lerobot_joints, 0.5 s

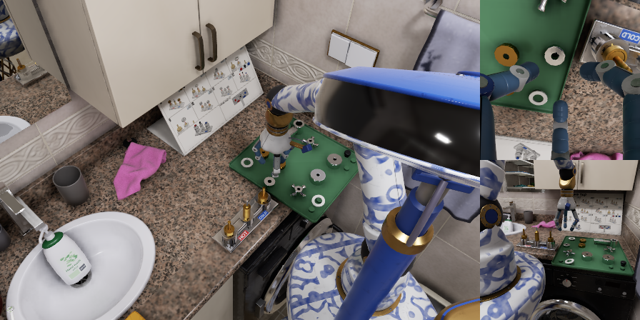R joints -23 20 -7 111 4 49 -95, 458 123 116, -1 0 -100, -32 95 1, 48, tips 0 -33 146, 27 16 146, -28 17 146. Torso joints 570. Base. Camera -261 428 1071, 61 -17 -77, -26 -97 1
{"j1.pos": -23.1, "j2.pos": 20.3, "j3.pos": -7.3, "j4.pos": 111.1, "j5.pos": 3.8, "j6.pos": 49.1, "j7.pos": -94.9, "grip.pos": 34, "thumb_x.pos": 0.0, "thumb_y.pos": -32.7, "thumb_z.pos": 146.3, "index_x.pos": 27.5, "index_y.pos": 15.7, "index_z.pos": 146.2, "middle_x.pos": -27.6, "middle_y.pos": 16.5, "middle_z.pos": 146.3, "t1.pos": 569.5, "forward.pos": 0.0, "left.pos": 0.0, "turn_left.pos": 0.0}

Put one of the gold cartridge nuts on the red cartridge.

{"j1.pos": -11.6, "j2.pos": 30.9, "j3.pos": -2.9, "j4.pos": 101.8, "j5.pos": 1.9, "j6.pos": 47.3, "j7.pos": -123.0, "grip.pos": 34, "thumb_x.pos": 0.0, "thumb_y.pos": -32.0, "thumb_z.pos": 146.3, "index_x.pos": 27.2, "index_y.pos": 15.6, "index_z.pos": 146.2, "middle_x.pos": -27.3, "middle_y.pos": 16.2, "middle_z.pos": 146.2, "t1.pos": 569.6, "forward.pos": 0.0, "left.pos": 0.0, "turn_left.pos": 0.0}
